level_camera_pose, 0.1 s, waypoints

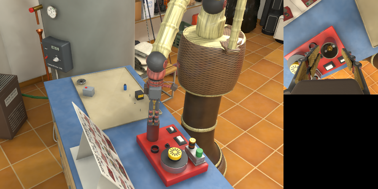R 71 821 1013, 0 100 0, 6 0 100, 65. Base. Camera 997, 1 57 82, 100 -2 0
R518705503500600500506500600065 B500500500

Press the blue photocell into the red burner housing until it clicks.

R515701511500600500507500600065 B501500500
